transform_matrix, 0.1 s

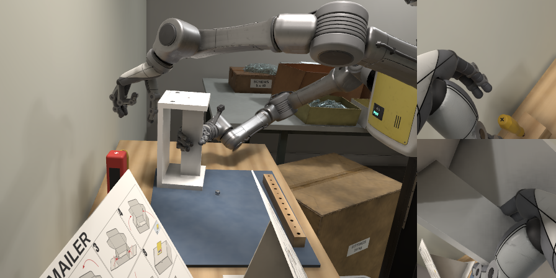R 700 -105 157, 3 100 -1, 100 -3 2, 20, tips 15 25 131, 24 66 131, 7 55 130, -11 65 130. L 862 66 298, 3 -2 -100, -90 43 -4, 64, tips 12 -11 134, 25 -91 136, 7 -91 135, -11 -44 72. Base. Camera 805 1023 590, -13 -93 -35, -99 12 6
right matrix: -0.023 0.999 0.031 0.700 0.008 -0.031 0.999 -0.105 1.000 0.024 -0.008 0.157; gripper: 0.020; thumb: 0.015 0.025 0.131; index: 0.024 0.066 0.131; middle: 0.007 0.055 0.130; ring: -0.011 0.065 0.130
left matrix: -0.431 -0.902 0.031 0.862 -0.902 0.430 -0.020 0.066 0.005 -0.037 -0.999 0.298; gripper: 0.064; thumb: 0.012 -0.011 0.134; index: 0.025 -0.091 0.136; middle: 0.007 -0.091 0.135; ring: -0.011 -0.044 0.072
base: 0.000 0.000 0.000

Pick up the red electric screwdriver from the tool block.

right matrix: -0.038 0.999 0.030 0.700 0.019 -0.029 0.999 -0.105 0.999 0.038 -0.018 0.158; gripper: 0.005; thumb: 0.008 0.067 0.115; index: 0.023 0.053 0.128; middle: 0.006 0.048 0.128; ring: -0.011 0.062 0.130
left matrix: -0.301 -0.954 0.012 0.883 -0.953 0.300 -0.045 0.108 0.040 -0.025 -0.999 0.276; middle: 0.007 -0.090 0.135
